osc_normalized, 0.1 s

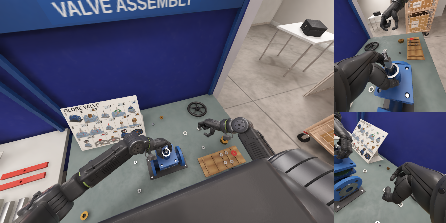R 362 -300 201, -1 40 -92, 93 34 14, 11, tips 15 23 91, 14 56 92, 5 37 62, -8 34 55, -18 33 50. L 320 -84 179, -40 -20 -90, -51 86 3, 34, tips 13 -15 104, 20 -61 105, 6 -62 105, -8 -36 47, -18 -35 42. Base. Head -18 53. Camera 124 -25 803, 57 -19 -80, -31 -95 0

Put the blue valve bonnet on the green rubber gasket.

[0.000, 0.000, 0.000, 0.000, 0.000, 0.000, 0.73, 0.000, 0.000, 0.000, 0.000, 0.000, 0.000, 0.000, 0.000, 0.000, 0.000, 0.000, 0.000, 0.000, 0.000, 0.000, -0.001, 0.000, -0.016, 0.000, 0.000, 0.000, 0.55, 0.000, 0.000, 0.000, 0.000, 0.000, 0.000, 0.000, 0.000, 0.000, 0.000, 0.000, 0.000, 0.000, 0.000, 0.000, 0.000, 0.000, 0.000, 0.000, 0.000]
